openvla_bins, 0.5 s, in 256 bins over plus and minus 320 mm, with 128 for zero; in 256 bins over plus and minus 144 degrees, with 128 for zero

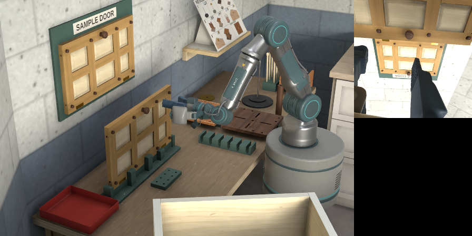R -45 -61 2299, -88 -20 42, -46 17 -87, 90. Base. Camera 1310, 0 -90 -43

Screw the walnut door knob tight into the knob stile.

done
